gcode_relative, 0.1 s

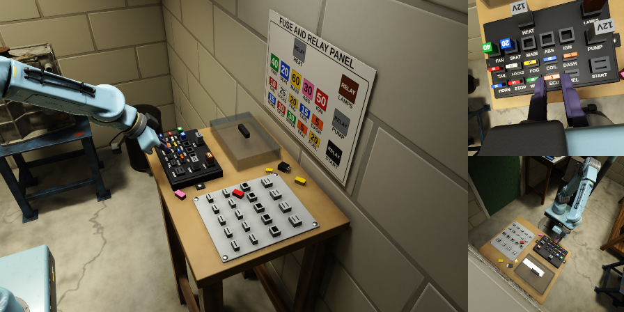R 552 220 928, 63 1 -78, 2 -100 1, 17. Base. Camera 425 -567 1509, 31 71 -63, 92 -40 0

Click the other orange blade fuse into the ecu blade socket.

G91 G1 X0.0 Y0.0 Z0.0 A0.0 B0.0 C0.0 S0.1
